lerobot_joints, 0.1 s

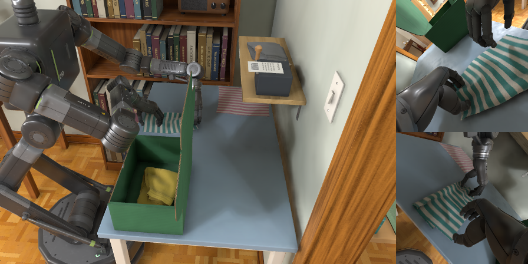R joints 59 3 -99 106 18 -91 92, 329 114 803, 1 0 -100, 97 23 1, 50, tips 15 15 125, 21 79 125, 4 79 125, -12 80 122, -28 82 109. L joints 42 24 -34 66 75 -84 -79, 500 166 775, 1 -1 -100, 9 100 -1, 41, tips 15 -18 124, 21 -74 125, 4 -74 125, -13 -68 122, -28 -71 110. Torso joints 311. Base. Camera 526 -984 1623, 1 78 -62, 100 0 1
{"right_j1.pos": 58.6, "right_j2.pos": 3.1, "right_j3.pos": -98.6, "right_j4.pos": 105.7, "right_j5.pos": 18.2, "right_j6.pos": -91.2, "right_j7.pos": 91.7, "right_grip.pos": 52, "right_thumb_x.pos": 14.6, "right_thumb_y.pos": 14.6, "right_thumb_z.pos": 124.6, "right_index_x.pos": 20.9, "right_index_y.pos": 79.4, "right_index_z.pos": 125.2, "right_middle_x.pos": 3.6, "right_middle_y.pos": 79.0, "right_middle_z.pos": 125.5, "right_ring_x.pos": -12.5, "right_ring_y.pos": 79.9, "right_ring_z.pos": 121.6, "right_little_x.pos": -27.6, "right_little_y.pos": 81.7, "right_little_z.pos": 108.9, "left_j1.pos": 42.4, "left_j2.pos": 24.2, "left_j3.pos": -34.1, "left_j4.pos": 65.6, "left_j5.pos": 75.1, "left_j6.pos": -84.4, "left_j7.pos": -78.8, "left_grip.pos": 42, "left_thumb_x.pos": 15.1, "left_thumb_y.pos": -18.3, "left_thumb_z.pos": 124.1, "left_index_x.pos": 20.6, "left_index_y.pos": -74.2, "left_index_z.pos": 125.0, "left_middle_x.pos": 4.2, "left_middle_y.pos": -73.6, "left_middle_z.pos": 124.6, "left_ring_x.pos": -12.6, "left_ring_y.pos": -68.0, "left_ring_z.pos": 121.6, "left_little_x.pos": -27.6, "left_little_y.pos": -70.8, "left_little_z.pos": 109.7, "t1.pos": 310.5, "forward.pos": 0.0, "left.pos": 0.0, "turn_left.pos": 0.0}

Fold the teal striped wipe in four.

{"right_j1.pos": 56.9, "right_j2.pos": 2.1, "right_j3.pos": -99.3, "right_j4.pos": 102.6, "right_j5.pos": 15.9, "right_j6.pos": -90.9, "right_j7.pos": 93.4, "right_grip.pos": 51, "right_thumb_x.pos": 14.6, "right_thumb_y.pos": 14.6, "right_thumb_z.pos": 124.7, "right_index_x.pos": 20.9, "right_index_y.pos": 79.5, "right_index_z.pos": 125.1, "right_middle_x.pos": 3.6, "right_middle_y.pos": 79.2, "right_middle_z.pos": 125.5, "right_ring_x.pos": -12.4, "right_ring_y.pos": 80.2, "right_ring_z.pos": 121.6, "right_little_x.pos": -27.6, "right_little_y.pos": 81.3, "right_little_z.pos": 108.8, "left_j1.pos": 42.3, "left_j2.pos": 24.2, "left_j3.pos": -34.1, "left_j4.pos": 65.4, "left_j5.pos": 75.0, "left_j6.pos": -84.3, "left_j7.pos": -79.0, "left_grip.pos": 41, "left_thumb_x.pos": 15.2, "left_thumb_y.pos": -18.8, "left_thumb_z.pos": 123.7, "left_index_x.pos": 20.6, "left_index_y.pos": -73.7, "left_index_z.pos": 125.0, "left_middle_x.pos": 4.2, "left_middle_y.pos": -73.4, "left_middle_z.pos": 124.6, "left_ring_x.pos": -12.6, "left_ring_y.pos": -68.6, "left_ring_z.pos": 121.6, "left_little_x.pos": -27.5, "left_little_y.pos": -70.6, "left_little_z.pos": 109.7, "t1.pos": 310.4, "forward.pos": 0.0, "left.pos": 0.0, "turn_left.pos": 0.0}
